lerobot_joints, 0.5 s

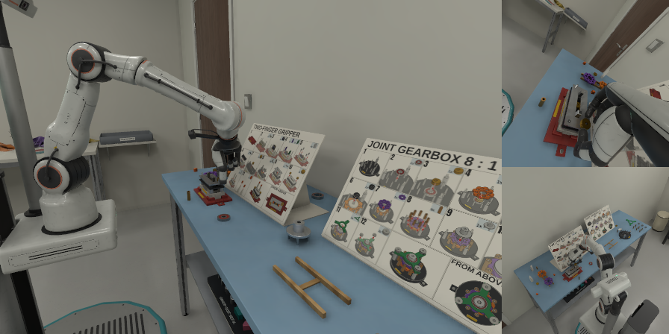R joints 27 18 99 13 89 -142, 556 -98 70, 1 2 -100, 27 96 2, 15, tips 24 41 155, 25 92 157, 9 62 106, -14 57 93, -31 57 83. Torso joints 417. Base. Camera 232 -1001 387, 43 86 -26, 89 -45 -1
{"j1.pos": 26.5, "j2.pos": 18.5, "j3.pos": 98.7, "j4.pos": 13.0, "j5.pos": 89.2, "j6.pos": -141.9, "grip.pos": 11, "thumb_x.pos": 24.3, "thumb_y.pos": 40.6, "thumb_z.pos": 155.1, "index_x.pos": 24.6, "index_y.pos": 92.4, "index_z.pos": 156.9, "middle_x.pos": 9.2, "middle_y.pos": 61.7, "middle_z.pos": 105.8, "ring_x.pos": -13.7, "ring_y.pos": 57.4, "ring_z.pos": 92.7, "little_x.pos": -31.0, "little_y.pos": 56.8, "little_z.pos": 82.6, "t1.pos": 417.5, "forward.pos": 0.0, "left.pos": 0.0, "turn_left.pos": 0.0}

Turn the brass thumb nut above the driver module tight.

{"j1.pos": 26.4, "j2.pos": 19.0, "j3.pos": 97.8, "j4.pos": 11.5, "j5.pos": 89.8, "j6.pos": -141.5, "grip.pos": 6, "thumb_x.pos": 24.4, "thumb_y.pos": 45.6, "thumb_z.pos": 153.7, "index_x.pos": 25.2, "index_y.pos": 85.5, "index_z.pos": 155.1, "middle_x.pos": 9.3, "middle_y.pos": 61.7, "middle_z.pos": 104.9, "ring_x.pos": -13.7, "ring_y.pos": 57.8, "ring_z.pos": 92.6, "little_x.pos": -29.9, "little_y.pos": 55.1, "little_z.pos": 85.1, "t1.pos": 417.4, "forward.pos": 0.1, "left.pos": 0.1, "turn_left.pos": 0.0}
